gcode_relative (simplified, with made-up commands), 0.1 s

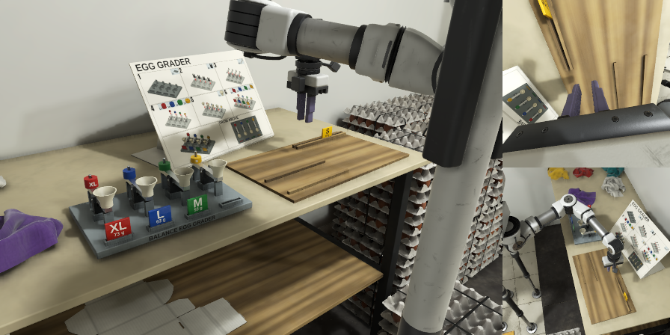R 770 -59 119, 1 0 -100, -97 -24 -1, 21. Base. Camera -153 518 423, 84 -38 -39, -41 -91 1

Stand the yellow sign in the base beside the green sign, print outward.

G91 G1 X12.8 Y-20.5 Z-1.1 A0.1 B-0.1 C0.5 S20.8
